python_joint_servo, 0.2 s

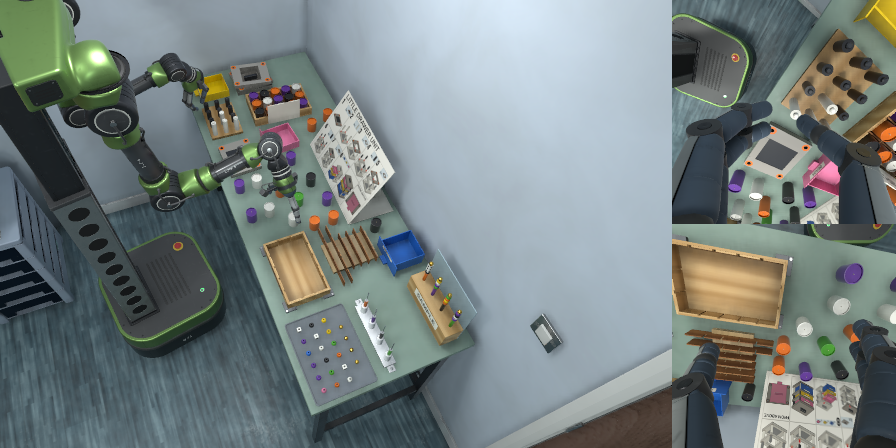R joints 14 3 111 -37 -97 -119, 459 -382 244, 0 0 -100, -9 100 0, 126, tips 0 -75 146, 12 74 147, -12 74 147. L joints -2 -16 118 -15 -65 -157, 426 237 181, 0 0 -100, 94 33 0, 24, tips 0 21 146, 12 -20 146, -12 -20 146. Torso joints 796. Base. Camera -7 -1234 1669, 34 42 -84, 84 -54 7
right.servo_j([0.248, 0.044, 1.938, -0.653, -1.686, -2.083])
right.gripper.move(0.126)
right.move_thumb(0.000, -0.075, 0.146)
right.move_index(0.012, 0.074, 0.147)
right.move_middle(-0.012, 0.074, 0.147)
left.servo_j([-0.036, -0.273, 2.064, -0.267, -1.141, -2.735])
left.gripper.move(0.024)
left.move_thumb(0.000, 0.021, 0.146)
left.move_index(0.012, -0.020, 0.146)
left.move_middle(-0.012, -0.020, 0.146)
torso.move(0.796)
base.move(0.000, 0.000, 0.000)

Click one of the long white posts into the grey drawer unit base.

right.servo_j([0.251, 0.042, 1.942, -0.651, -1.685, -2.085])
left.servo_j([-0.040, -0.278, 2.069, -0.270, -1.140, -2.731])
left.move_index(0.012, -0.019, 0.146)
left.move_middle(-0.012, -0.019, 0.146)
base.move(0.028, 0.037, -0.075)
